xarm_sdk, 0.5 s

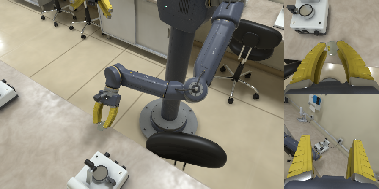R 541 -111 1303, 70 71 -7, 69 -65 32, 110. L 720 52 879, 66 18 -73, 27 -96 0, 31. Camera 1006 538 1711, -50 -42 -76, -65 76 0
right.set_servo_cartesian([541.3, -111.2, 1302.5, 102.5, -71.0, 123.7])
right.set_gripper_position(849)
left.set_servo_cartesian([719.8, 51.8, 879.5, 179.6, -43.3, 16.0])
left.set_gripper_position(239)

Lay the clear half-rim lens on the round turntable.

left.set_servo_cartesian([792.3, 132.9, 898.5, 179.9, -40.9, 26.7])
left.set_gripper_position(216)
